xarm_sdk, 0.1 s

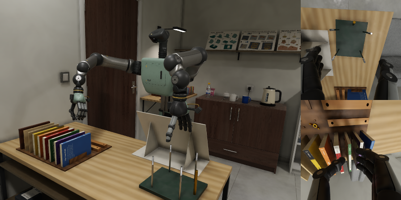R 705 -125 212, 25 26 -93, -24 95 20, 26, tips 0 -23 145, 23 21 146, 0 21 146, -23 21 146. L 612 533 268, -1 1 -100, 99 12 0, 126, tips 0 81 141, 23 -79 144, 0 -79 144, -23 -79 144. Base. Camera 1349 1002 592, -74 -64 -21, -66 75 4
right.set_servo_cartesian([704.8, -125.2, 212.1, 168.1, 17.7, -169.3])
right.set_gripper_position(175)
right.move_thumb(0.0, -22.9, 144.8)
right.move_index(23.0, 20.6, 146.4)
right.move_middle(0.0, 20.7, 146.4)
right.move_ring(-23.0, 20.7, 146.4)
left.set_servo_cartesian([612.1, 533.2, 267.9, -179.8, -0.6, 96.8])
left.set_gripper_position(850)
left.move_thumb(0.0, 81.4, 141.5)
left.move_index(23.0, -79.3, 143.6)
left.move_middle(0.0, -79.3, 143.6)
left.move_ring(-23.0, -79.3, 143.6)
base.move(0.0, 0.0, 0.0)

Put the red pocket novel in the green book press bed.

right.set_servo_cartesian([724.5, -139.1, 227.9, 174.7, 19.7, -168.6])
right.set_gripper_position(177)
right.move_thumb(0.0, -23.0, 144.9)
right.move_index(23.0, 20.9, 146.5)
right.move_middle(0.0, 21.0, 146.5)
right.move_ring(-23.0, 21.0, 146.5)
left.set_servo_cartesian([612.2, 533.0, 267.6, -179.7, -0.6, 96.8])
left.move_thumb(0.0, 81.5, 141.4)
left.move_index(23.0, -79.2, 143.6)
left.move_middle(0.0, -79.2, 143.6)
left.move_ring(-23.0, -79.2, 143.6)
base.move(0.0, 0.1, 0.0)
